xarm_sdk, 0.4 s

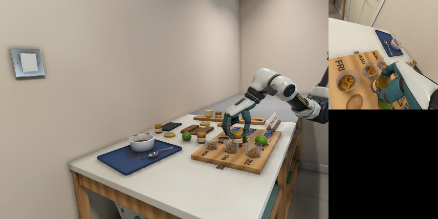R 531 -344 64, 0 -1 -100, 77 -64 0, 27, tips 16 25 124, 23 68 126, 6 67 125, -10 43 55, -22 42 50. Base. Camera 1140 135 316, -52 -83 -18, -84 54 -7
arm.set_servo_cartesian([530.9, -344.1, 63.6, 179.7, 0.2, 50.0])
arm.set_gripper_position(242)
arm.move_thumb(16.5, 25.0, 123.9)
arm.move_index(23.2, 67.7, 125.8)
arm.move_middle(6.2, 66.9, 124.9)
arm.move_ring(-10.0, 43.4, 55.5)
arm.move_little(-22.0, 41.7, 50.4)
base.move(0.0, 0.0, 0.0)

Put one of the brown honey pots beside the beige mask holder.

arm.set_servo_cartesian([530.8, -345.3, 48.4, 180.8, -1.4, 49.9])
arm.set_gripper_position(109)
arm.move_thumb(18.8, 45.0, 117.9)
arm.move_index(21.5, 54.3, 121.9)
arm.move_middle(6.1, 59.2, 122.5)
arm.move_ring(-10.1, 43.7, 55.3)
arm.move_little(-21.6, 41.7, 50.4)
base.move(0.3, 0.0, 0.0)
